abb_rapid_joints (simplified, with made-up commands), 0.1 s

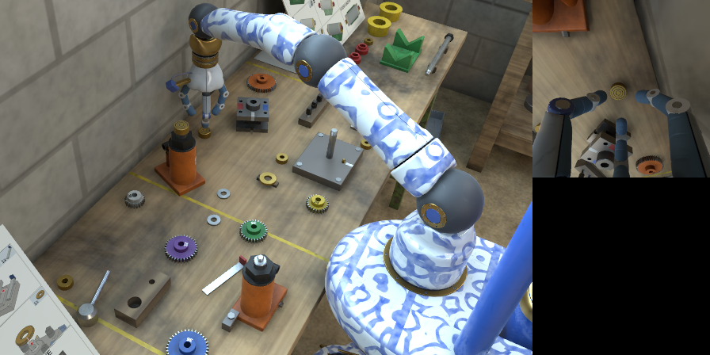R joints 17 62 -3 45 3 73 35, 665 -192 59, 0 2 -100, 58 -82 -1, 47, tips 0 -32 146, 27 16 146, -27 16 146. Torso joints 506. Base. Camera 66 810 962, 28 -67 -69, -89 -45 7
MoveAbsJ [16.9,62.2,-2.7,45.0,3.5,72.9,35.5], v10, fine, tool0;
g_MoveTo 47.4;
Set_thumb [0.0,-31.8,146.4];
Set_index [27.5,15.7,146.4];
Set_middle [-27.3,16.0,146.2];
Set_torso [506.4];
Set_base [0.0,0.0,0.0];

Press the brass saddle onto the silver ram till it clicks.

MoveAbsJ [16.8,62.6,-2.8,46.2,3.4,71.1,35.5], v80, fine, tool0;
g_MoveTo 47.7;
Set_thumb [0.0,-32.0,146.5];
Set_index [28.2,15.6,146.9];
Set_middle [-27.5,16.2,146.3];
Set_base [0.2,0.1,0.0];
